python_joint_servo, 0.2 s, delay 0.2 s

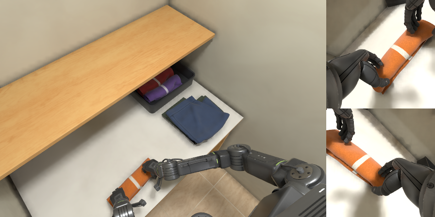R joints 34 17 -65 90 11 -66 59, 498 11 60, -4 8 -100, 99 16 -2, 39, tips 13 14 105, 17 65 106, 3 65 105, -10 66 102, -24 67 92. L joints 7 22 -21 101 18 -64 17, 494 166 60, -4 -7 -100, -99 16 3, 39, tips 12 -13 104, 18 -65 105, 4 -64 105, -11 -66 103, -24 -67 92. Torso joints 841. Base. Camera 257 185 1078, 39 -40 -83, -69 -73 3
right.servo_j([0.590, 0.299, -1.138, 1.571, 0.185, -1.145, 1.023])
right.gripper.move(0.039)
right.move_thumb(0.013, 0.014, 0.105)
right.move_index(0.017, 0.065, 0.106)
right.move_middle(0.003, 0.065, 0.105)
right.move_ring(-0.010, 0.066, 0.102)
right.move_little(-0.024, 0.067, 0.092)
left.servo_j([0.128, 0.381, -0.370, 1.763, 0.312, -1.117, 0.296])
left.gripper.move(0.039)
left.move_thumb(0.012, -0.013, 0.104)
left.move_index(0.018, -0.065, 0.105)
left.move_middle(0.004, -0.064, 0.105)
left.move_ring(-0.011, -0.066, 0.103)
left.move_little(-0.024, -0.067, 0.092)
torso.move(0.841)
base.move(0.000, 0.000, 0.000)

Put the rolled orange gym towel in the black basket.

right.servo_j([0.609, 0.293, -1.129, 1.567, 0.211, -1.164, 1.008])
right.move_thumb(0.013, 0.014, 0.104)
right.move_little(-0.024, 0.068, 0.092)
left.servo_j([0.150, 0.379, -0.368, 1.763, 0.322, -1.143, 0.296])
left.move_middle(0.004, -0.065, 0.105)
left.move_little(-0.023, -0.067, 0.092)
